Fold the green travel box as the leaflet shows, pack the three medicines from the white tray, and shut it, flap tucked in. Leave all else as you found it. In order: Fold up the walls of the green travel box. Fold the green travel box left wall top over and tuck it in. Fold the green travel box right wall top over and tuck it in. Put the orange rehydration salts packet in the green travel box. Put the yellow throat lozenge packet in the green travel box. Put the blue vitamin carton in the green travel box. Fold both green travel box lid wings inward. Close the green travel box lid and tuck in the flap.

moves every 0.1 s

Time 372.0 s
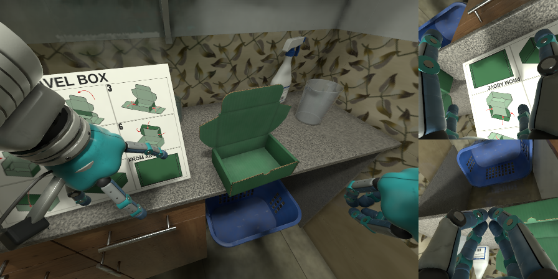C541 R561561278509591540432476569007t500490623i510500627m500510623r490500623e588545200 L464558291507595531416522450126t500573623i573500623m500427623r427500624e389519280 E512542

Re499515509 Le502511506
R500499500e499513508 L500499500e502510505
Re499509505 L500500499e502507503
L500499499
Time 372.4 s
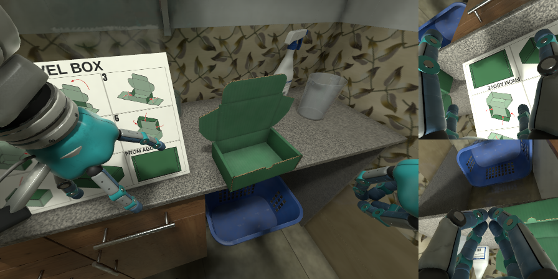C541 R561556278509591540432476569007t500490623i510500627m500510623r490500623e588545204 L464553291507595531416522450126t500573623i573500623m500427623r427500624e390517282 E512542

hold
hold
hold
hold
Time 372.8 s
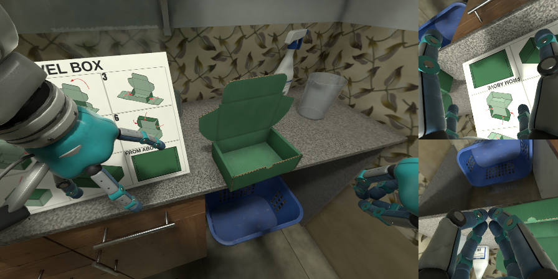C541 R561555278509591540432476569007t500490623i510500627m500510623r490500623e588546204 L464553291507595531416522450126t500573623i573500623m500427623r427500624e390517282 E512542

hold
L503499499498499498500e501506495
L506499498497499496500e502512489
L507499497496498495500e503517484
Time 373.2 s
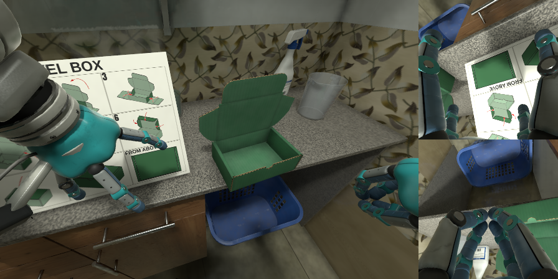C541 R561556278509591540432476569007t500490623i510500627m500510623r490500623e588546204 L465553291510595528417524449126t500573623i573500623m500427623r427500624e390520279 E512542

L507498498495497493500e504520479
L506498499493496492500e505523473
L504499500492495491500e506525468
R500499499 L500501501492493490500e507526462
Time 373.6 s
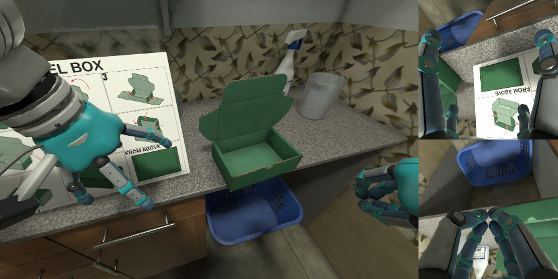C541 R561556278509591540432476569007t500490623i510500627m500510623r490500623e588546204 L468553290519596519424527441126t500573623i573500623m500427623r427500624e393530268 E512542

L495503502492491490500e507525458
L489504501492490490500e508522455
L482507501492489491500e508519452
L477510499492488492500e509515451
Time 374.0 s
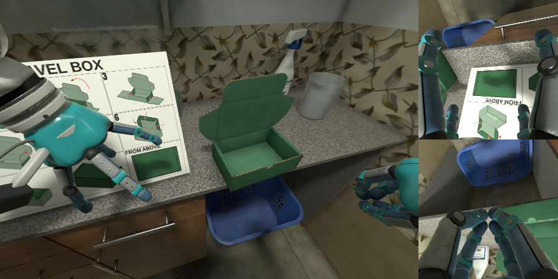C541 R561555278509591540432476569007t500490623i510500627m500510623r490500623e588546204 L464555291532594510438529427126t500573623i573500623m500427623r427500624e396539249 E512542

L473511497492488493500e509511453
L471512495492488494500e509508456
L471513493494488496500e509505460
L473512491495490497500e508502465
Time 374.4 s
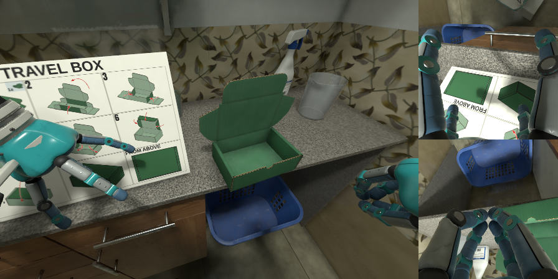C541 R561555278509591540432476569007t500490623i510500627m500510623r490500623e588546204 L453560289539592506454525415126t500573623i573500623m500427623r427500624e400543229 E512542

L477509491496492498500e507500472
L483507492497494499500e505500480
L490504495498496499500e503500489
L496501498e502500495
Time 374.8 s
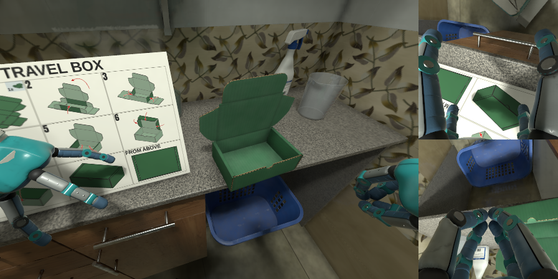C541 R561555278509591540432476569007t500490623i510500627m500510623r490500623e588546204 L444564286541591505465521409126t500573623i573500623m500427623r427500624e402543220 E512542

hold
hold
L479500493499500500500t500497500i498500500m500502500r503500500e473487490
L457502487499499500500t500489500i489500500m500511500r511500500e450473480
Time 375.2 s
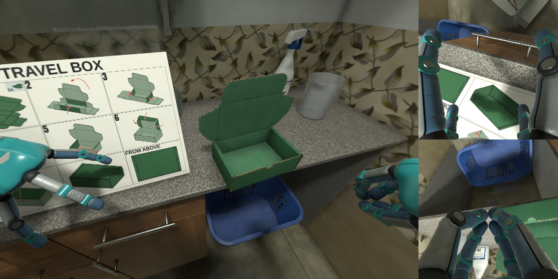C541 R561556278509591540432476569007t500490623i510500627m500510623r490500623e587545204 L440565284541591504465520408126t500572623i572500623m500428623r428500624e397541218 E512542

L449502484499498500500t500488500i488500500m500512500r511500500e457471474
L450502484499499500500t500489500i490500499m500511499r510500499e474476473
L453501485499499502500t500493500i490500499m500510499r509500499e483480475
L452501485498498503500t500494500i489500500m500511500r510500500e486480478
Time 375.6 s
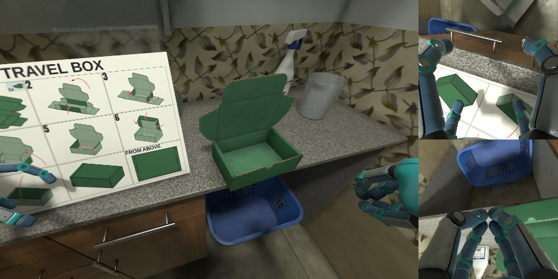C541 R561556278509591540432476569007t500490623i510500627m500510623r490500623e588546204 L418566278540592504467518407104t500559623i559500623m500442623r441500624e383530207 E512542

L451501484498498505500t500495500i488500500m500512500r511500500e487480480
L451500483498498506500t500495500i488500500m500512500r511500500e488480481
L452499483498498506500t500494500i488500500m500512500r511500500e489481482
L452500484499498507500t500492500i488500500m500512500r511500500
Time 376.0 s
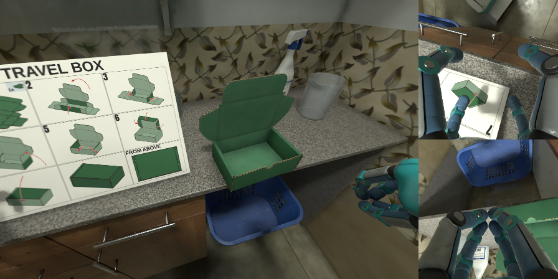C541 R561556278509591540432476569007t500490623i510500627m500510623r490500623e588546204 L399567272534594502469513406086t500553623i547500623m500454623r452500623e378521198 E512542

L453500487499498507500t500492500i488500500m500512500r512500500
L454500491498498507500t500491500i490500500m500506500r512500500
L455501501498498507500t500492500i495500500m500505500r505500500
L457501513498497506500t500489500i496500500m500504500r505500500
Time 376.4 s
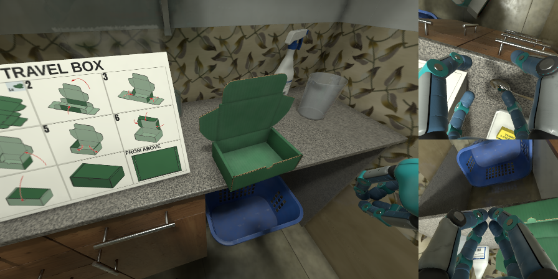C541 R561556278509591540432476569007t500490623i510500627m500510623r490500623e588546204 L375567268523597500470507405064t500542624i534500623m500465623r466500624e373514196 E512542

L460501524499497506500t500497499i495500499m500505499r506500499
L461502531499497507500t500487496i479500493m500521493r522500492
L464502534499497507500t500495500i499500500m500501500r501500500
L466500537499497506500t500488498i488500496m500512496r512500496e489502540
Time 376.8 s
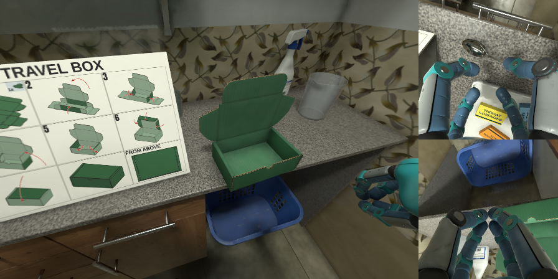C541 R561556278509591540432476569007t500490623i510500627m500510623r490500623e588546204 L358569280514599499474503403040t500531621i522500620m500478620r478500620e366513210 E512542

L469499539500497505500t500501502i510500503m500491503r490500503
L471499542500497504500m500493502
L473498544500498504500
L474498544500498504500
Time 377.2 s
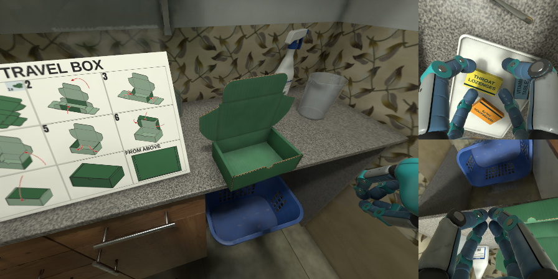C541 R561555278509591540432476569007t500490623i510500627m500510623r490500623e588546204 L345569299508600499478501402048t500531623i530500623m500470623r470500623e362513231 E512542

L474498544501498504500
L475498544501498504500
L475498544500498504500
L476498541500498504500
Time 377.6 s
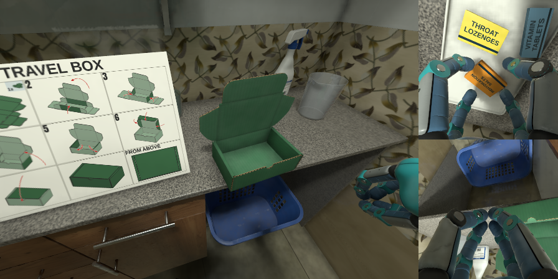C541 R561555278509591540432476569007t500490623i510500627m500510623r490500623e588546204 L334569319502600499481500402050t500532623i531500623m500469623r469500623e364508255 E512542

L485498525
hold
L499499499
hold
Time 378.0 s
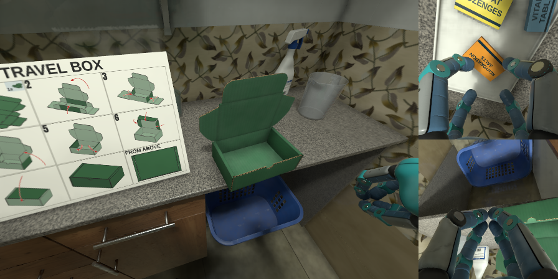C541 R561555278509591540432476569007t500490623i510500627m500510623r490500623e588546204 L330568325500600499482499402050t500532623i531500623m500469623r469500623e366505264 E512542

L500499500
Lt500505500i510500500m500495500r490500500
Li515500500r485500500
Lt500504500i515500500r485500500
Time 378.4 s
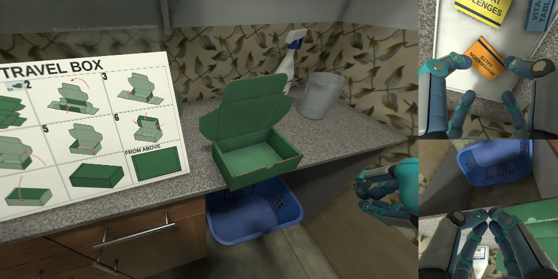C541 R561555278509591540432476569007t500490623i510500627m500510623r490500623e588546204 L330568325500600500482500402056t500535623i538500623m500466623r462500623e366505264 E512542

hold
hold
hold
hold
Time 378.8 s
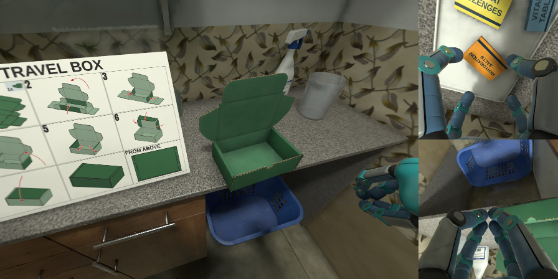C541 R561555278509591540432476569007t500490623i510500627m500510623r490500623e588546204 L330568325500600500482500402059t500536623i547500623m500464623r453500623e366505264 E512542

Li501500500r499500500
hold
hold
hold
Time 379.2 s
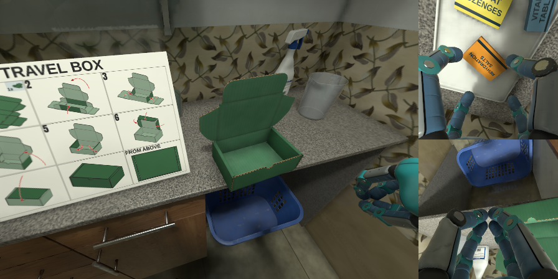C541 R561555278509591540432476569007t500490623i510500627m500510623r490500623e588546204 L330568325500600500482500402059t500536623i548500623m500464623r453500623e366505264 E512542

hold
hold
hold
Re500503502 Le500503498
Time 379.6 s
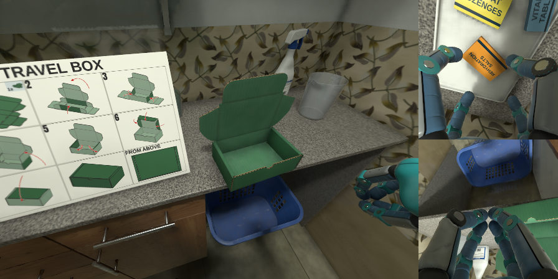C541 R561555278509591540432476569007t500490623i510500627m500510623r490500623e588546204 L330568325500600500482500402059t500536623i548500623m500464623r453500623e366505264 E512542

hold
Re499505503 Le499504498
hold
Re499505504 Le498504498
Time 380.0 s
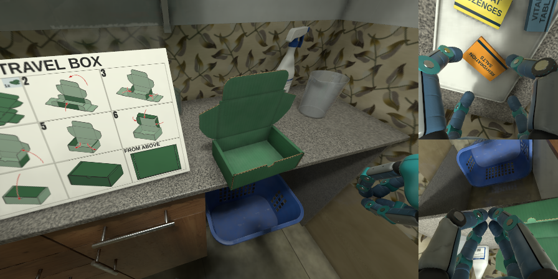C541 R561554278509591540432476569007t500490623i510500627m500510623r490500623e588546205 L330567325500600500482500402059t500536623i548500623m500464623r453500623e366505263 E512542

hold
Re500506505 Le499505498
hold
Re504505507 Le498505498
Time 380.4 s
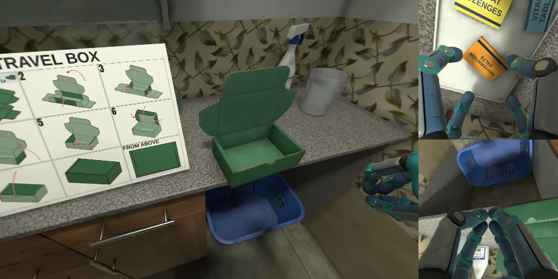C541 R561551278509591540432476569007t500490623i510500627m500510623r490500623e587545207 L330564325500600500482500402059t500536623i548500623m500464623r453500623e365504263 E512542

R499498500e521498514
Re535491519 L501499499500500500500
Re533489519 Le499505498
R501499499e526491516
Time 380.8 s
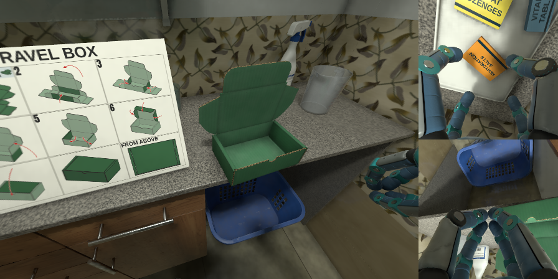C541 R561549278509591540432476569007t500490623i510500627m500510623r490500623e599540214 L330562325500600500482500402059t500536623i548500623m500464623r452500623e364504262 E512542

Re519493513
Re515494511
Re512495510
Re510496508
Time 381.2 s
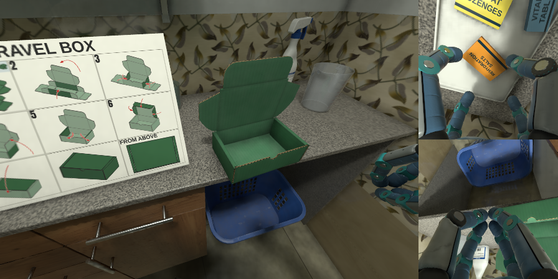C541 R561546278509591540432476569007t500490623i510500627m500510623r490500623e606535219 L330559325500600500482500402059t500536623i548500623m500464623r452500623e364503262 E512542

Re507496507
hold
Re504498504
hold
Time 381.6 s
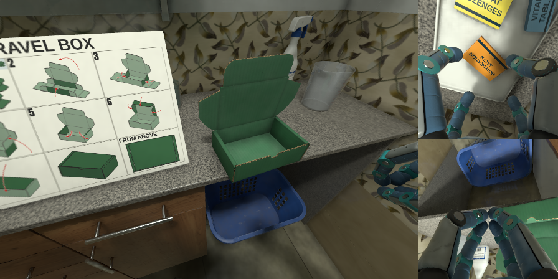C541 R561546278509591540432476569007t500490623i510500627m500510623r490500623e609533222 L330559325500600500482500402059t500536623i548500623m500464623r452500623e364503262 E512542

hold
hold
L500502499
L499512500500501500500
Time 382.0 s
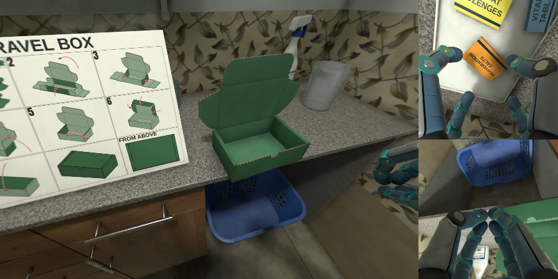C541 R561545278509591540432476569007t500490623i510500627m500510623r490500623e609533222 L330559325500600500481500402059t500536623i548500623m500464623r452500623e364503262 E512542

L498523501500502500500
L498524501500503500500
L499521500
L499516499
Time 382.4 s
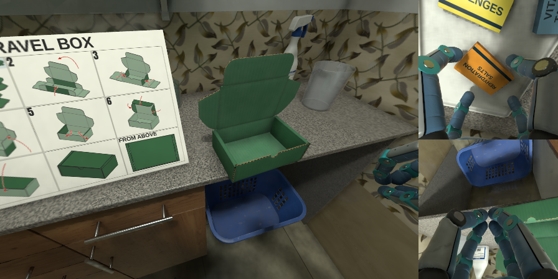C541 R561545278509591540432476569007t500490623i510500627m500510623r490500623e609533222 L329570326500600500478500402059t500536623i548500623m500464623r452500623e367505265 E512542

L499512499
L500511500
L500511500
L500507499
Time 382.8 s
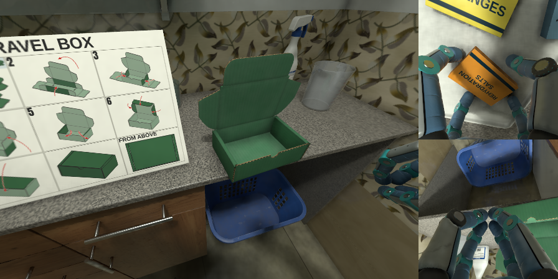C541 R561545278509591540432476569007t500490623i510500627m500510623r490500623e609533222 L329575326500600500478500402060t500536623i548500623m500463623r452500623e368506267 E512542

hold
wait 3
Lt500495500i495500500m500505500r505500500
L500500499
Lt500494500i495500500m500505500r505500500
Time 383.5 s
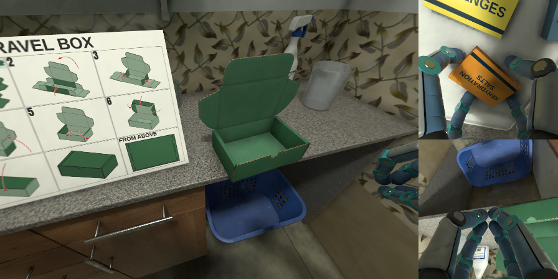C541 R561545278509591540432476569007t500490623i510500627m500510623r490500623e609533222 L329575325500600500478500402055t500534623i545500623m500466623r455500623e369507267 E512542

L500500500t500494500i495500500m500505500r505500500
Lt500494500i495500500m500505500r505500500
Lt500494499i500500499m500500499r501500500
L500501501501500500500t500493499i501500500m500499500r499500500
Lt500493499
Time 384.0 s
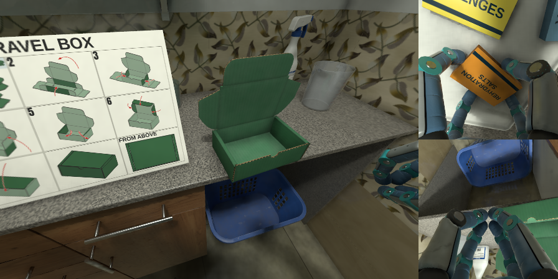C541 R561545278509591540432476569007t500490623i510500627m500510623r490500623e609533222 L329575325500600499479499402049t500530624i544500623m500468623r457500623e369507267 E512542

Lt500498499i498500500m500502500r502500500
Lt500495498i491500499m500510498r509500499
Lt500490497i484500498m500516495r516500498
Lt500487495i481500496m500519493r519500496
